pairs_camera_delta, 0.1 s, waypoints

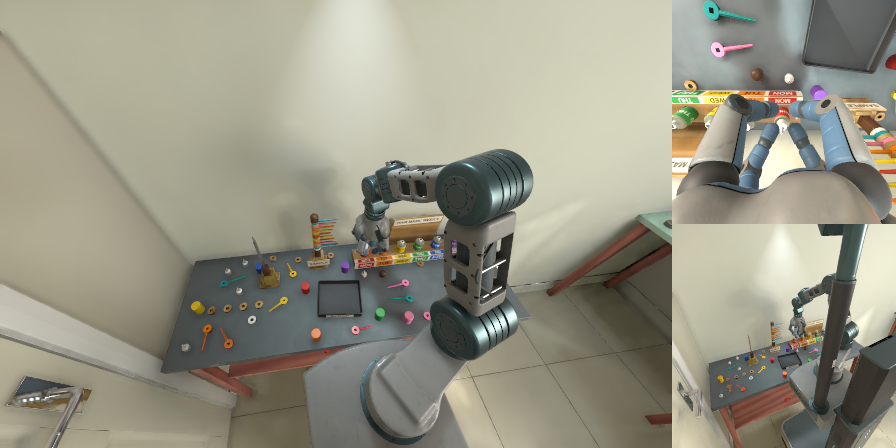R 113 79 810, 0 67 74, -80 -44 41, 25, tips 0 -22 157, 22 0 158, 0 22 157, -23 0 158. Base. Camera 788, 0 -68 -73

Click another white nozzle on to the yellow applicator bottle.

position x=-22 y=+11 z=-9 rotation rx=-0.2 ry=+0.3 rz=+0.4 thumb thumb_x=+0 thumb_y=+0 thumb_z=-1 index index_x=+0 index_y=+0 index_z=+0 middle middle_x=+0 middle_y=+0 middle_z=+0 ring ring_x=+0 ring_y=+0 ring_z=-1 | base forward=+0 left=+0 turn_left=+0.0
